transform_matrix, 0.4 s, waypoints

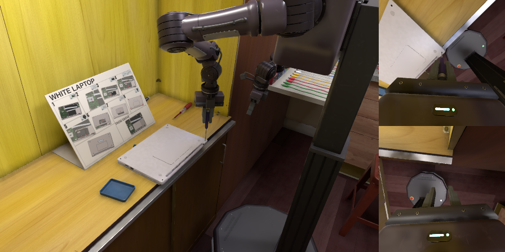R 254 -182 842, 17 3 -99, 16 -99 0, 32. L 347 80 885, 0 0 -100, -79 -61 0, 15. Base. Camera -104 1006 1501, 42 -73 -54, -85 -53 5
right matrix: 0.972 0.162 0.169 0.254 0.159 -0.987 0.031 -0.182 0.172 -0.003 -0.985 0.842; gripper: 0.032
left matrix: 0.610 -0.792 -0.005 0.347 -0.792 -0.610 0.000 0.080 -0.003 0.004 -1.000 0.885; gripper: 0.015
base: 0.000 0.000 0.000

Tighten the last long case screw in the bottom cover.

right matrix: 0.972 0.162 0.169 0.254 0.159 -0.987 0.030 -0.182 0.172 -0.002 -0.985 0.842
left matrix: 0.996 -0.084 -0.001 0.347 -0.084 -0.996 0.003 0.080 -0.001 -0.003 -1.000 0.884; gripper: 0.000
